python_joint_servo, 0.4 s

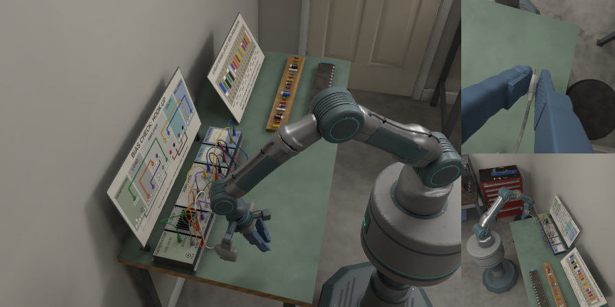R joints -31 47 88 11 71 23, 453 301 133, -45 -6 -89, -4 100 -5, 10. Torso joints 267. Base. Camera 252 995 1328, 26 -63 -73, -94 -33 -5
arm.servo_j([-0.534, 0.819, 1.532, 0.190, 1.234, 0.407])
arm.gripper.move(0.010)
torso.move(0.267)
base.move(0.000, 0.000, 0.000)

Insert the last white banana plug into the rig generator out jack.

arm.servo_j([-0.580, 0.765, 1.508, 0.022, 1.049, 0.571])
arm.gripper.move(0.000)
